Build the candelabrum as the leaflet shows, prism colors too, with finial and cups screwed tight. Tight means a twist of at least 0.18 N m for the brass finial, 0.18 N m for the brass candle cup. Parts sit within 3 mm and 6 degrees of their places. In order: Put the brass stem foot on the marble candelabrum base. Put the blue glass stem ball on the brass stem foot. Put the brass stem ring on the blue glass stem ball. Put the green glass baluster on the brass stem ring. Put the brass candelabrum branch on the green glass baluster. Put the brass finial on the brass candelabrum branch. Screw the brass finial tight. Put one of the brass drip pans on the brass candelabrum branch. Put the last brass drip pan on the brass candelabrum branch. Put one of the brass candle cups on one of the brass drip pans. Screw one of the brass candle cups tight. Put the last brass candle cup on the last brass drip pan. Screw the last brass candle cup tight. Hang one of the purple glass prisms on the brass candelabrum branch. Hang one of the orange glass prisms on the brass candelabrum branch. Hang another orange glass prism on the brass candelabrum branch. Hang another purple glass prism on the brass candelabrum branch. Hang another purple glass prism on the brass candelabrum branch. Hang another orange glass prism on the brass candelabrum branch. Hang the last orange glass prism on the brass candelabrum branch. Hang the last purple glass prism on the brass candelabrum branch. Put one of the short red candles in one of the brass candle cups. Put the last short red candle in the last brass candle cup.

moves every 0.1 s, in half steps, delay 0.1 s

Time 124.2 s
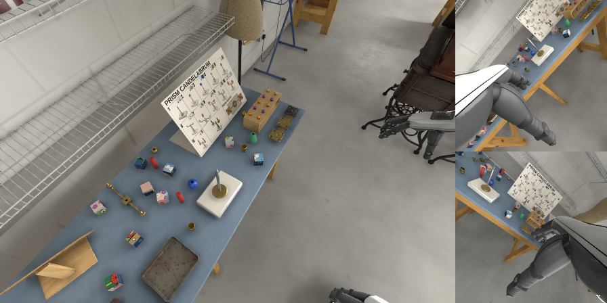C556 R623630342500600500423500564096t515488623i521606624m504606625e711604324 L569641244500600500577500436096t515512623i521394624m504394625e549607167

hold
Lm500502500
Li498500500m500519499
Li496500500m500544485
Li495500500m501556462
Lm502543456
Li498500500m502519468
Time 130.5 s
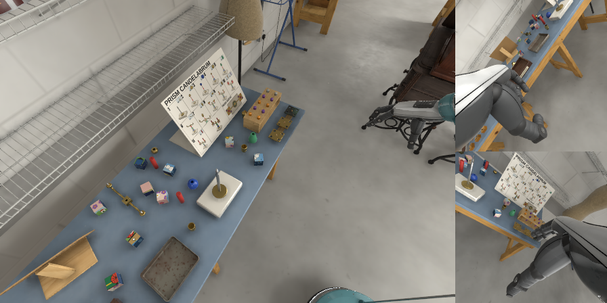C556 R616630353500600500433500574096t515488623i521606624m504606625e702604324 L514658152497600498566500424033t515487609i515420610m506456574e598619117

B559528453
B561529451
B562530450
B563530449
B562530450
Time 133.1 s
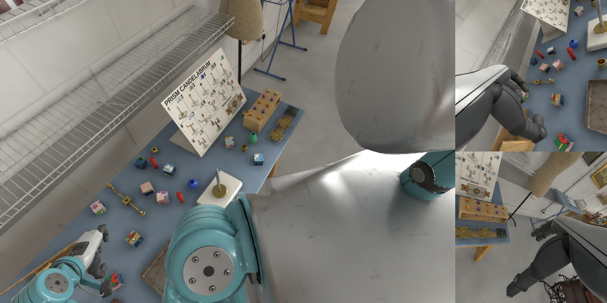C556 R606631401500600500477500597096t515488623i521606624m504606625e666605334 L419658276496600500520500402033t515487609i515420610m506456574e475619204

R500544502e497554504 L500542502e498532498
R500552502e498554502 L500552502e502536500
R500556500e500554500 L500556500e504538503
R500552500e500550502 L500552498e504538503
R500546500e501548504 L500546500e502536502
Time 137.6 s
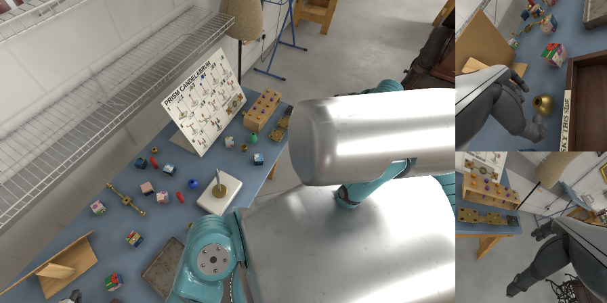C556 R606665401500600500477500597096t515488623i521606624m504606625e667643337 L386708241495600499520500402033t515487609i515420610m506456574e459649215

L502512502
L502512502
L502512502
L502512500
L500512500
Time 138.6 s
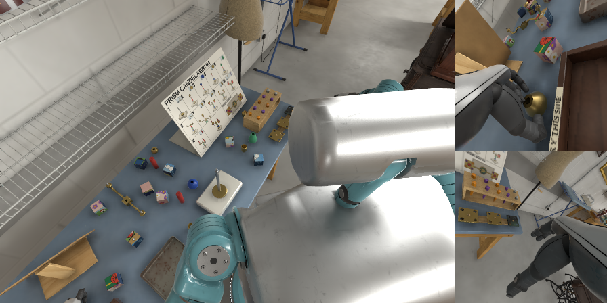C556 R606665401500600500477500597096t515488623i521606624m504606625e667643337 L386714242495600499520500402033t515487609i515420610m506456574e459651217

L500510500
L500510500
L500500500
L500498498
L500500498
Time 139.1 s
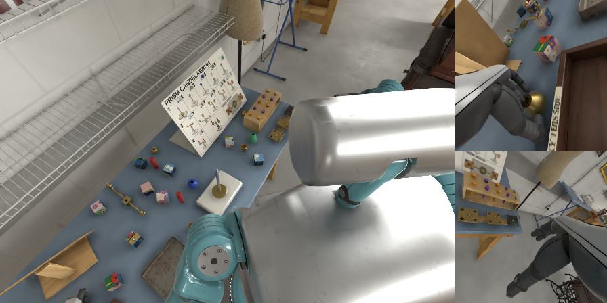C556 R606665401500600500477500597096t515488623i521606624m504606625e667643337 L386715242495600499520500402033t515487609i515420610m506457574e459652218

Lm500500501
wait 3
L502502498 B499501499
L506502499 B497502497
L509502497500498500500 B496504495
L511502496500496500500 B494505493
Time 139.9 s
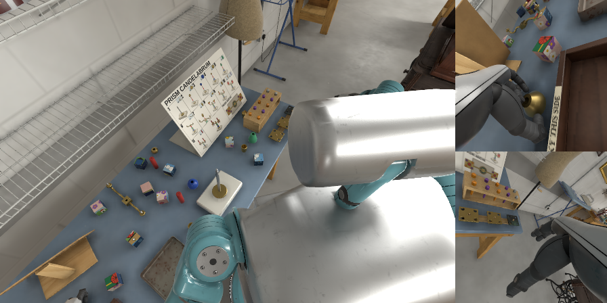C556 R606665400500600500478500597096t515488623i521606624m504606625e667643336 L386714242495600499520500402033t515487609i515420610m506457574e459652217

L512502498500496500500 B492506492
L515502496500496500500 B491508491
L517502497500496500500 B491509489
L517502497500494500500 B490509488
L517500497500494500500 B489509488
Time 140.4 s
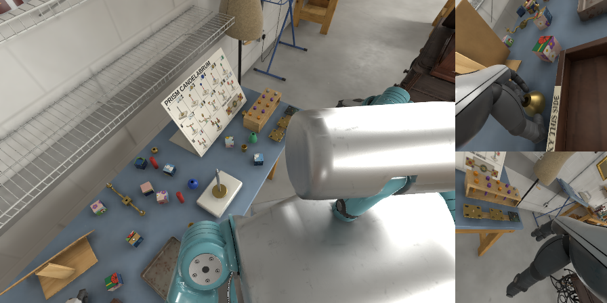C556 R608665393500600500481500598096t515488623i521606624m504606625e667643327 L386714242495600499520500402033t515487609i515420610m506457574e459653213

L519500495 B488510488
L519502497500496500500 B488510487
L519502497500494500500 B489510487
L519502497500494500500 B489510488
L518502499500496498500 B490509489
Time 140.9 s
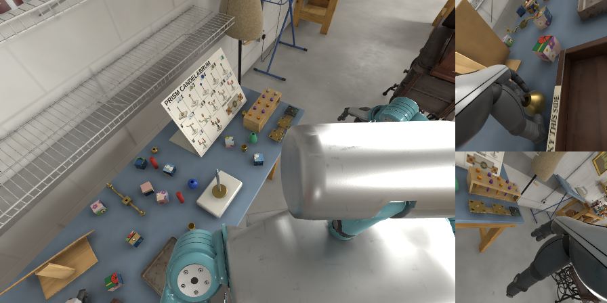C556 R610665383500600500486500599096t515488623i521606624m504606625e665643315 L386714242494600499520500402033t515487609i515420610m506457574e459653207

L516502499500496498500 B491508489
L514502498500496500500 B492507491
L512500498 B493506492
L509502497500498500500 B494505494
L506502499 B496503496
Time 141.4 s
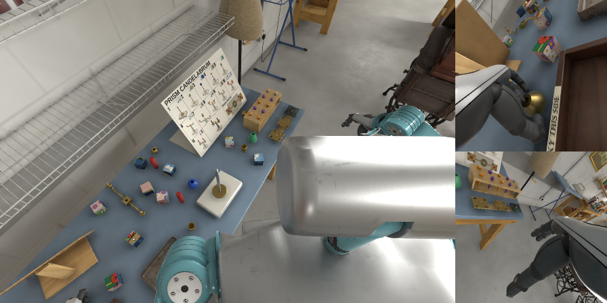C556 R612665375500600500490500599096t515488623i521606624m504606625e664643305 L386714242495600499520500402033t515487609i515420610m506457574e458654203

hold
hold
hold
hold
Lm500499501
hold
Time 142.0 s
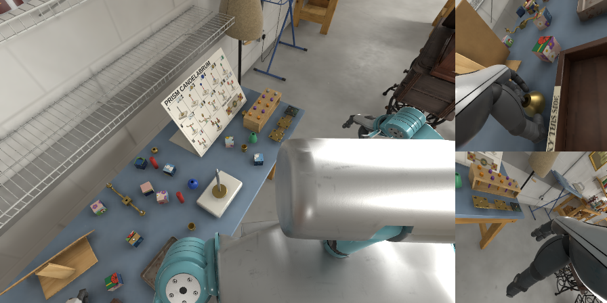C556 R612665374500600500490500599096t515488623i521606624m504606625e664643303 L387714242495600499520500402033t515487609i515420610m506456574e458654203

hold
L500500500e503510507
Le508530522
Le510546534
Lm500501500e509550542
Le506548546
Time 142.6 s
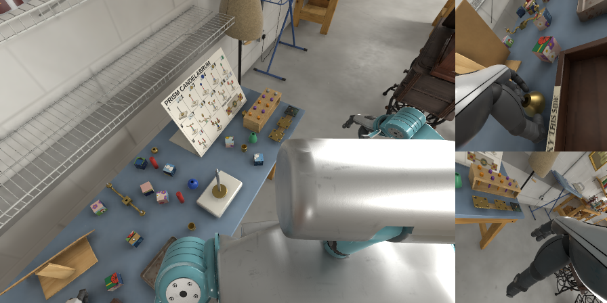C556 R612665374500600500490500599096t515488623i521606624m504606625e664643303 L387714242495600499520500402034t515487609i515420610m506456575e460659207

Le503546551
Le501534543
hold
Lm499500500
hold
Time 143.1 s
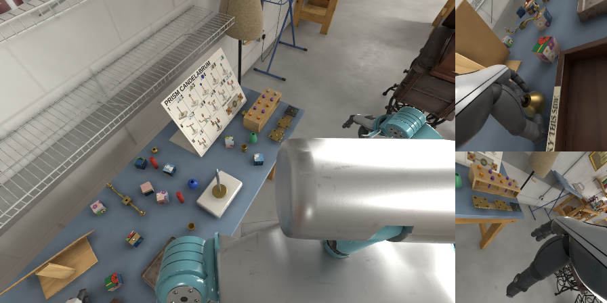C556 R612665374500600500490500599096t515488623i521606624m504606625e664643303 L387714242495600499520500402033t515487609i515420610m506457574e461669217

hold
L500504500t501496497i501504497
L500508500t501495497i501505497m501500500
L500508500t501495498i501505498
Lt501495500i501505500
Lt500499500i500505500
L500508500500500498500i500501500
L498512498502500486500t500495498i500505498m500499500
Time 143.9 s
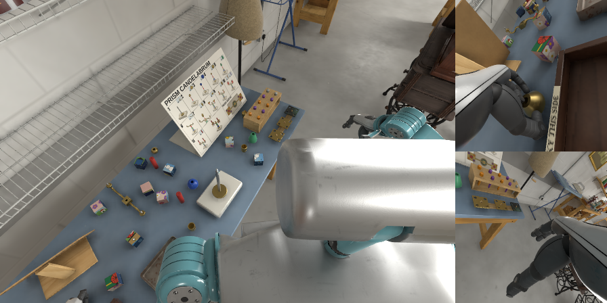C556 R612665374500600500490500599096t515488623i521606624m504606625e664643303 L387715242494600499520500402026t516482607i516425608m506457573e461669217

L498514498505500472500t500490498i501509497m500500498
L498514498506500465500t501487496i502513495m500500497
L498516500506500465500m500500497
L498516500506498465500m500500497
L500514500504498464500m500500497
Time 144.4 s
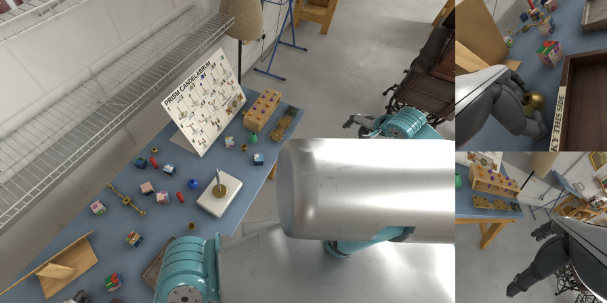C556 R612665374500600500490500599096t515488623i521606624m504606625e664643303 L387715242515599504519501402026t517482607i516425608m506456568e450665218

L500514500504500464500i502513496m500500497
L502508500505500468500
L504488501504498478500m500499497
L504464501
L503438505500502500500e513492474
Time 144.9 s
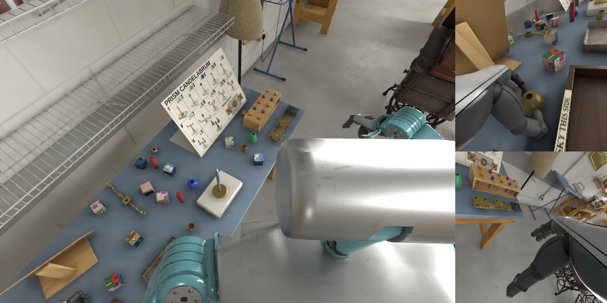C556 R612665374500600500490500599096t515488623i521606624m504606625e664643303 L388715242541591508520500402026t518481607i516424608m506455564e437658222

L509424510500504502500e515482460
L517410519500508500500e517468450
L524398526500510498500e513458449
L529394531500510498500e508452453
L532396536502510498500t498489497e506460465
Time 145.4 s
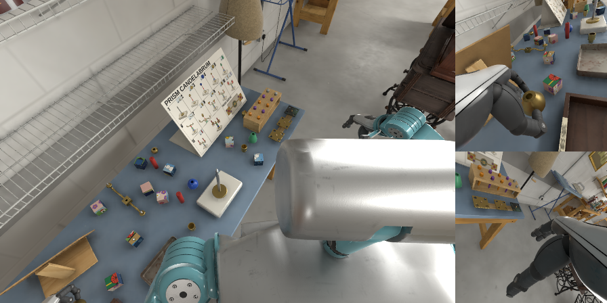C556 R612665374500600500490500600096t515488623i521606624m504606625e664643303 L391694246541591506515499401026t518481607i516424608m506455563e441652212

L541404545502510498500e508476477
L551416555502510498500
L560430565502510498500
L567444572502510498500
L572454577500512498500
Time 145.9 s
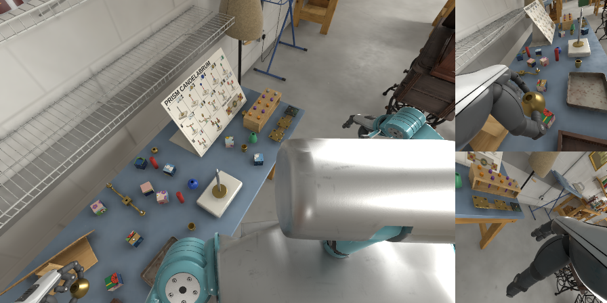C556 R612665374500600500490500600096t515488623i521606624m504606625e664643303 L403671258542591502506499400026t515482608i516425608m506455563e443646206

L574464579500512500500t501487496
L575470584502512500500
L575476584502510498500
L575480584502510498500
L575482586502510498500
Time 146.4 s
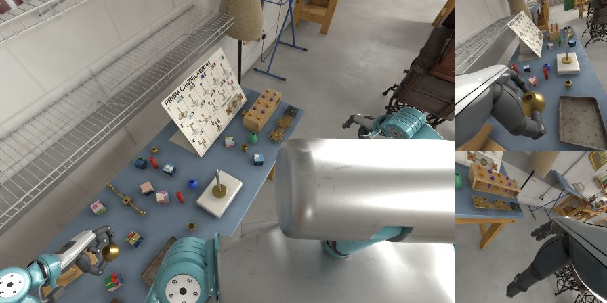C556 R612665374500600500490500600096t515488623i521606624m504606625e664643303 L422662279542591497495499400026t515482607i516425608m506455563e441648209

L577480586502510498500
L577480586502508500500
L577482586502508500500e450494554
L577482586502510498500
L575484586502512498500
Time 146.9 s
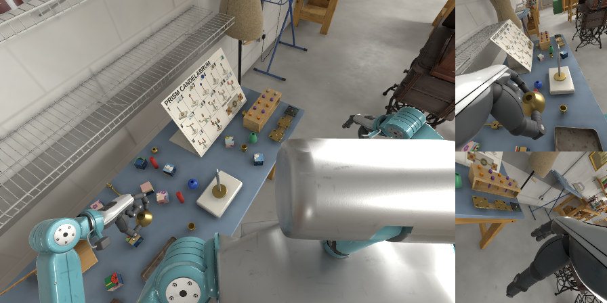C556 R612665374500600500490500600096t515488623i521606624m504606625e664643303 L442657301541591493486499401026t515482607i516425608m506455563e430647219

L575484586502510500500
L577486586504508501500
L578488588504508499500
L576490588502508498500
L574494588502508500500
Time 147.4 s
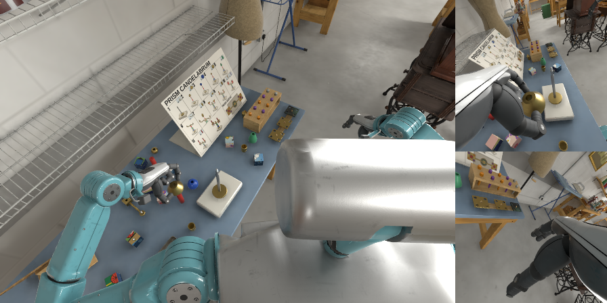C556 R612665374500600500490500600096t515488623i521606624m504606625e664643303 L463654323541590489476499403026t515482607i516425608m506455563e414634240

L573500585504508501500
L569506581504508501500e501346624
L549520559
L529530535504502499500
L507522517
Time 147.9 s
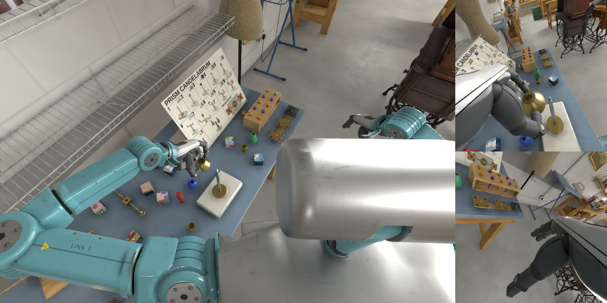C556 R612665375500600500490500600096t515488623i521606624m504606625e664643303 L481656342540591485469498405026t515481607i516425608m506455563e409599271

hold
hold
L500498502
hold
hold
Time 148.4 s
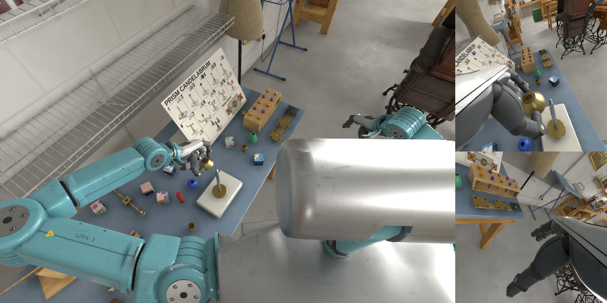C556 R612665374500600500490500599096t515488623i521606624m504606625e664643303 L482659344540591487469500405026t515481607i516425608m506455563e410598274

L519498493501500506500
L539498486500500510500
L543502485500500510500
L532508489501500508500
L517514495501500504500
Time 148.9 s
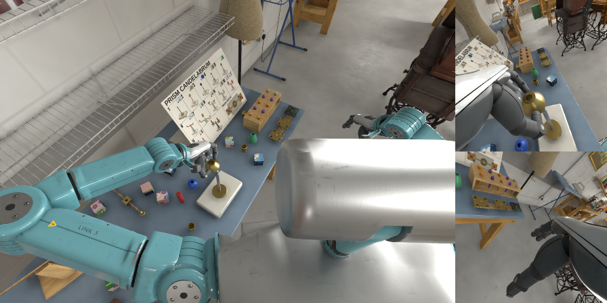C556 R612665374500600500490500600096t515488623i521606624m504606625e664643303 L488659342535593487469499405026t515481607i516425608m506455563e412593279

L507518497
L500512498
hold
hold
hold
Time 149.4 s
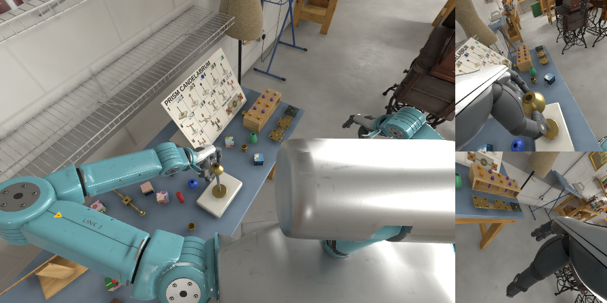C556 R612665374500600500490500599096t515488623i521606624m504606625e664643303 L490663341534593488469499405026t515481607i516425608m506455563e413592282

L500500502
L500506502
L500510500t502487496
L500510500
L500508500
L500504500
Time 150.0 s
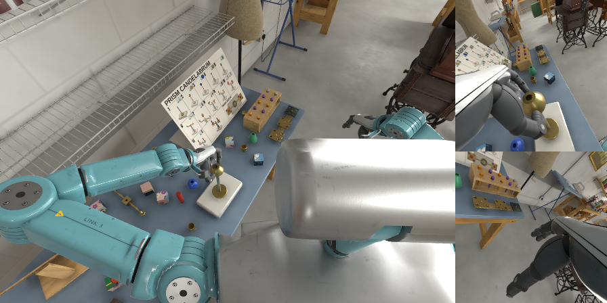C556 R612665374500600500490500599096t515488623i521606624m504606625e664643303 L490665342534593488469499405026t516481607i516425608m506455563e413593282

L500504500
hold
L500504500
L500504500
L500506500
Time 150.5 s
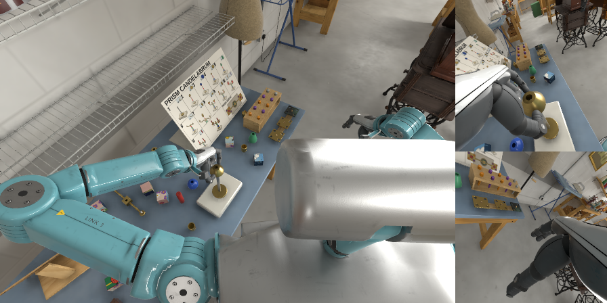C556 R612665374500600500490500599096t515488623i521606624m504606625e664643303 L490666342534593488469499405026t517481607i516425608m506455563e413593283

L500508500
L500510498
L500510500
L500510500
L500506500
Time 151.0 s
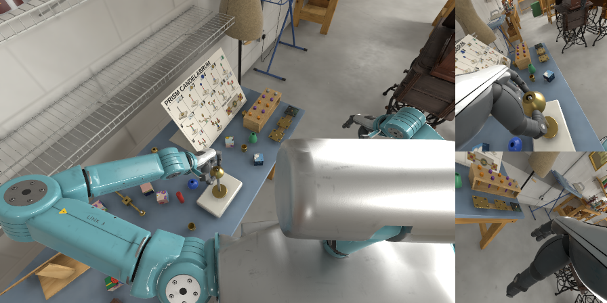C556 R612665374500600500490500599096t515488623i521606624m504606625e664643303 L490669342534593488469499405026t517481607i516425608m506455563e413594284

L500504500
L500504500
L500506500
L500506500
hold
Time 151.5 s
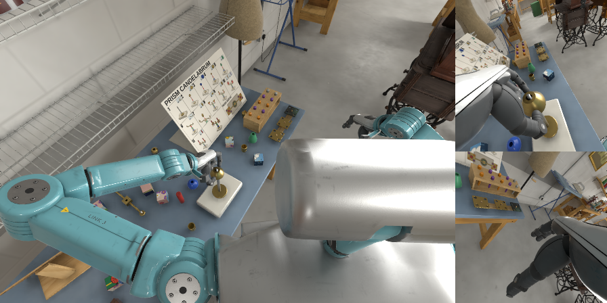C556 R612665374500600500490500599096t515488623i521606624m504606625e664643303 L490670342534593488469499405026t517481607i516425608m506455563e413595284

L500500500
hold
hold
L500526500
L500554500
Re500498500 L500572500e506534527
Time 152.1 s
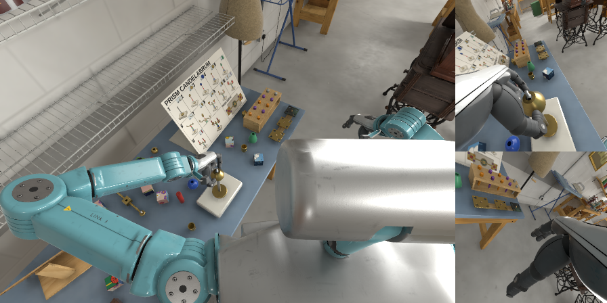C556 R612665374500600500490500600096t515488623i521606624m504606625e664643303 L490675342533593487469498405026t517481607i516425608m506455563e413597285

L500576500e507532530
L500578500e511538532
L500576500e519526542
L500568500e528506551
L500558500e537492559
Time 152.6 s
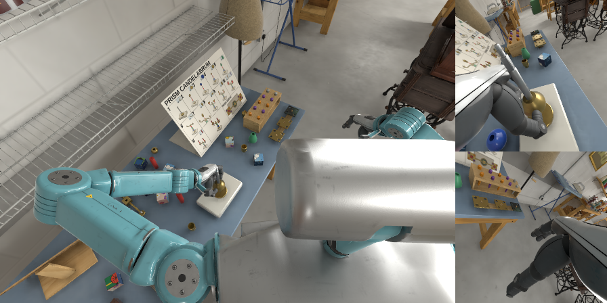C556 R612665374500600500490500600096t515488623i521606624m504606625e664643303 L490695342533593487469498405026t517481607i516425608m506455563e416605294

L498548500e543488560
L500536500e540490551
L500520500e527490533
Le515492517
L500500500t499487495
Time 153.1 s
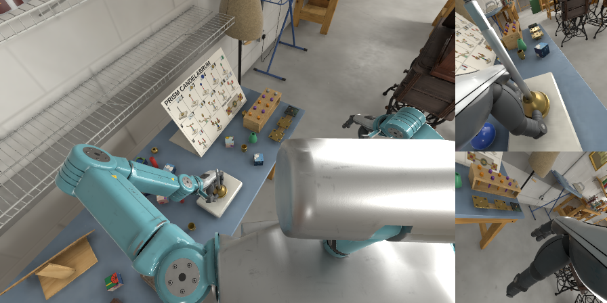C556 R612665374500600500490500600096t515488623i521606624m504606625e664643303 L490705342534593487469499405026t517481607i516425608m506455563e425604308

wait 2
Lt500491497i502510497
Lt500498499i500503499
Lt500501500i500499500
Lt499502500
Lt500502501i500497500
Lt500503502i500497500
Lt500505505i499494506m500501502
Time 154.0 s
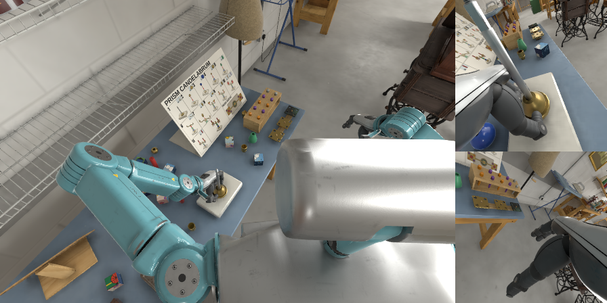C556 R612665374500600500490500599096t515488623i521606624m504606625e664643303 L490705342533593488469499405028t516483608i516424608m506455563e426603308

Lt499505505m500501506
Lt499504503i499497504m500502507
Lm500501507
Lm500500506
hold
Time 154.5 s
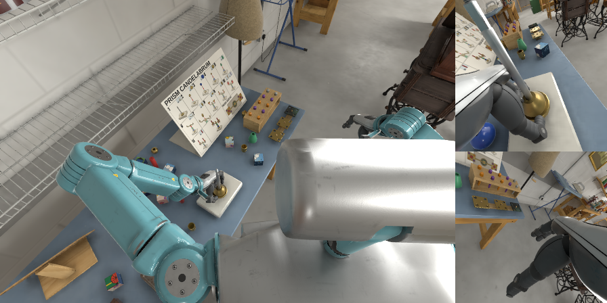C556 R612665374500600500490500599096t515488623i521606624m504606625e664643303 L490705342533593488469499405036t515489613i515418613m506457569e426603308

L500496500
L494480501m500500503
L485460504
L478442508m500500501
L478436510
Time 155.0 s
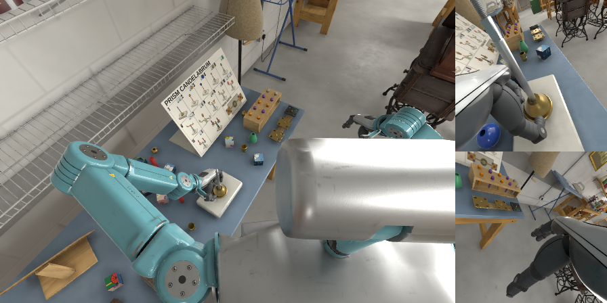C556 R612665374500600500490500599096t515488623i521606624m504606625e664643303 L488701342533593488469499405037t515489613i515418613m506457575e424599306

L480446509
L487462506
L493480503
hold
hold
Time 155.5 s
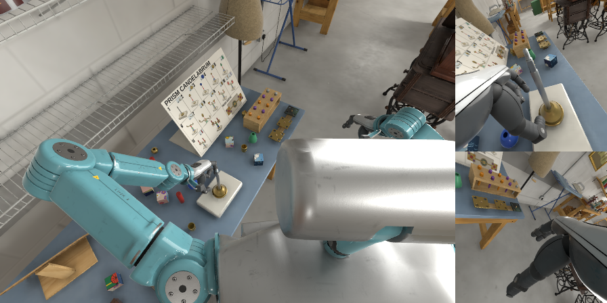C556 R612665374500600500490500599096t515488623i521606624m504606625e664643303 L484689344534593488469499405037t515489613i515418613m506457575e423589300

hold
Lt500500501i500499502
Lt501505506i499493507
Lt503513510i499484511
Lt500520510i501483509
Lt498518505i502488504
Lt499511500i501493499
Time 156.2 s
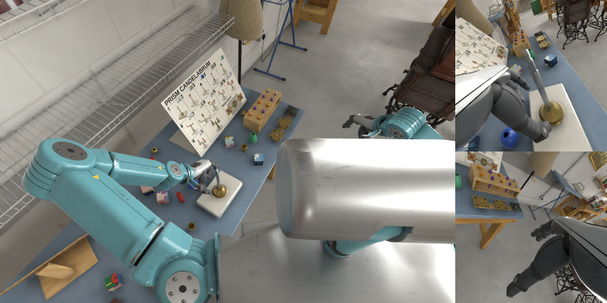C556 R612665374500600500490500599096t515488623i521606624m504606625e664643303 L484689344533593488469499405057t517501623i514401624m506457575e423588300

Lt499504499
Lt500501500
Li500497499
hold
Lt500498501i500501500
